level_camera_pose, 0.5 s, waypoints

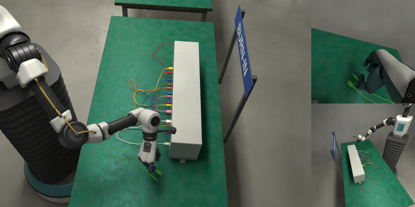R 39 1214 521, 27 96 -11, -35 0 -94, 14, tips 17 27 107, 17 67 108, 6 44 74, -10 40 66, -22 39 59. Base. Camera 1344, 3 82 57, 100 -3 0
R510803380527596489465500406014t500500500i500500500m500500500r500500500l500500500 B500500500

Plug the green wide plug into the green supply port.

R501828378527596489465500406014t500499500i500500501l501501500
